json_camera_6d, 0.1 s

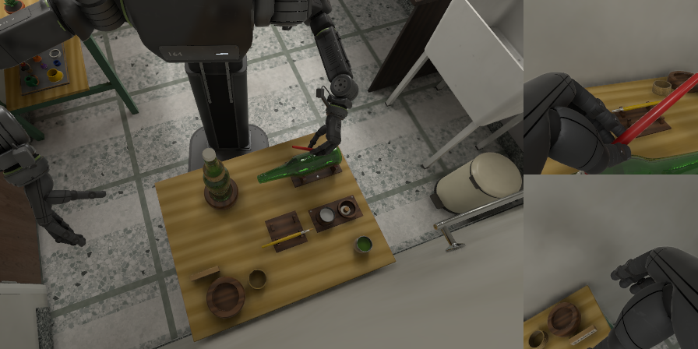R -327 83 578, 74 32 60, -40 92 0, 81, tips 13 -10 103, 18 89 104, 3 90 105, -11 90 102, -24 88 86. L 158 -78 935, -64 58 51, -34 -80 49, 6, tips 13 -27 105, 17 -46 106, 3 -46 105, -11 -45 102, -23 -42 91. Base. Camera 998, 2 -36 -93
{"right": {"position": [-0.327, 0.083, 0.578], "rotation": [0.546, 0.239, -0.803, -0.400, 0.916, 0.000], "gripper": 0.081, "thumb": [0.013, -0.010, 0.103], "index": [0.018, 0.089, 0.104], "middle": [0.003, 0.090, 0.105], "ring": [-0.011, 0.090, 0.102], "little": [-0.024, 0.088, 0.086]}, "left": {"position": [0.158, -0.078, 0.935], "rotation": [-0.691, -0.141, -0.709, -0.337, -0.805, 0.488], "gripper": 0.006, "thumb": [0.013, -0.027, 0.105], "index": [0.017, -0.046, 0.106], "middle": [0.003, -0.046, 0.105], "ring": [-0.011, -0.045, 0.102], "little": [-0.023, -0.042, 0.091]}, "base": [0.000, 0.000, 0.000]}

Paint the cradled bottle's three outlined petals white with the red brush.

{"right": {"position": [-0.327, 0.083, 0.578], "rotation": [0.546, 0.238, -0.803, -0.400, 0.916, -0.001], "gripper": 0.081, "thumb": [0.013, -0.010, 0.103], "index": [0.018, 0.089, 0.104], "middle": [0.003, 0.090, 0.105], "ring": [-0.011, 0.090, 0.102], "little": [-0.024, 0.088, 0.086]}, "left": {"position": [0.160, -0.069, 0.931], "rotation": [-0.691, -0.138, -0.709, -0.340, -0.804, 0.488], "gripper": 0.000, "thumb": [0.013, -0.040, 0.101], "index": [0.018, -0.038, 0.103], "middle": [0.003, -0.045, 0.104], "ring": [-0.010, -0.043, 0.101], "little": [-0.023, -0.042, 0.092]}, "base": [0.000, 0.000, 0.000]}
